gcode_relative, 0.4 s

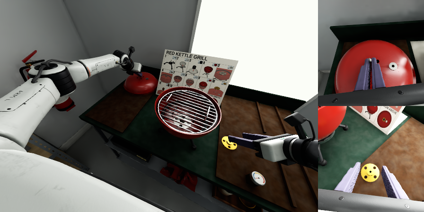R 462 -219 86, 54 32 -78, 51 -86 0, 59. L 779 400 96, 69 2 -72, 3 -100 0, 5. Base. Camera 146 26 500, 66 23 -72, 33 -94 0

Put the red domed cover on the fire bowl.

T1 G91 G1 X1.0 Y-1.1 Z-16.8 A-0.2 B0.8 C2.0 S58.6
T2 G91 G1 X0.0 Y0.0 Z0.0 A0.0 B0.0 C0.0 S0.0
